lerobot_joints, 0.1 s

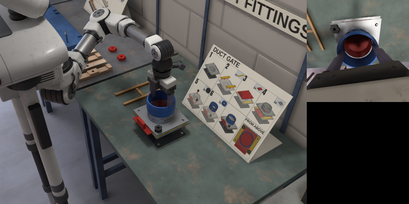R joints -39 105 76 124 70 92 85, 579 -165 162, 0 -1 -100, 13 -99 1, 87. Torso joints 625. Base. Camera -21 -1007 1030, 42 63 -65, 83 -55 1
{"j1.pos": -39.5, "j2.pos": 104.9, "j3.pos": 76.0, "j4.pos": 124.2, "j5.pos": 69.7, "j6.pos": 92.5, "j7.pos": 85.1, "grip.pos": 79, "t1.pos": 625.1, "forward.pos": 0.0, "left.pos": 0.0, "turn_left.pos": 0.0}

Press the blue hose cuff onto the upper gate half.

{"j1.pos": -39.5, "j2.pos": 104.1, "j3.pos": 77.4, "j4.pos": 125.0, "j5.pos": 71.1, "j6.pos": 91.5, "j7.pos": 84.9, "grip.pos": 88, "t1.pos": 625.1, "forward.pos": -0.2, "left.pos": -0.1, "turn_left.pos": 0.0}
